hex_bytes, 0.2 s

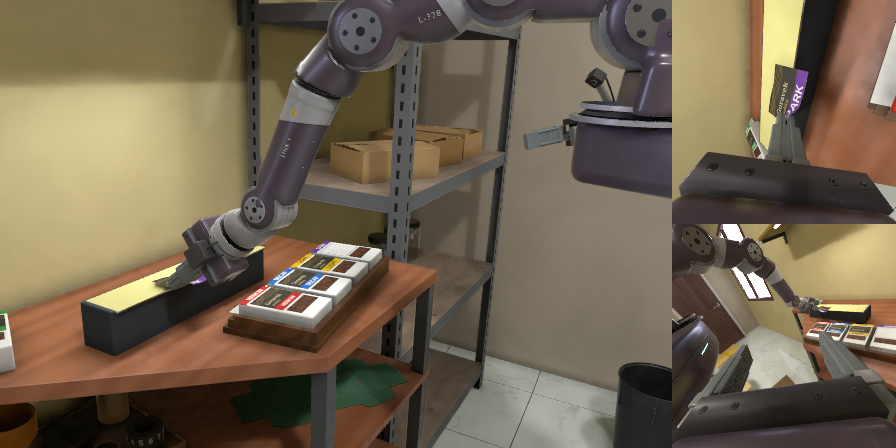R 367 111 946, -90 14 -42, -38 21 90, 94. L -244 343 850, -69 64 33, 53 76 -37, 0. Camera 439, 1 28 96, 100 -3 0

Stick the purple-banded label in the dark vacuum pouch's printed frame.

8007F67F68008008000008028007EF800800800FF5
